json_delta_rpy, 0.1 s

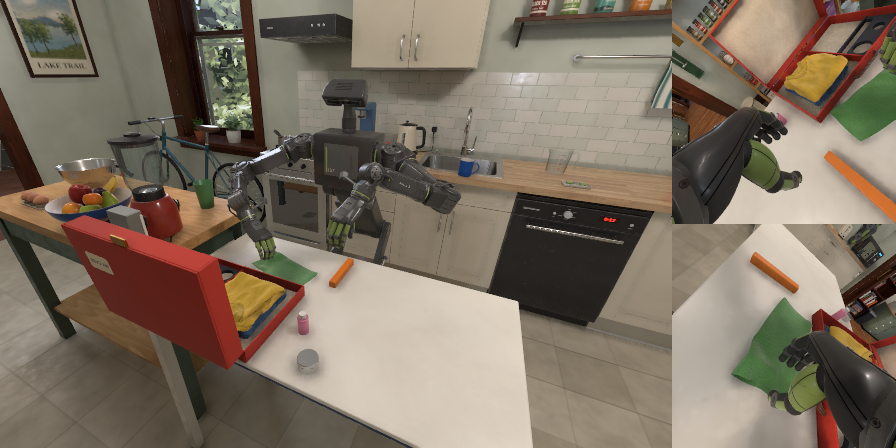R 497 -130 840, 1 2 -100, 20 98 2, 46, tips 15 16 124, 22 78 126, 4 77 125, -13 78 122, -28 80 109. L 515 207 999, 0 -1 -100, -94 34 -1, 60, tips 15 -9 124, 21 -84 125, 4 -84 126, -13 -84 122, -28 -87 109. Base. Camera 1263 560 1469, -80 -40 -45, -45 89 1

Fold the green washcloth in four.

{"right": {"position": {"x": 0.2, "y": -0.9, "z": -0.3}, "grip": 0.49}}
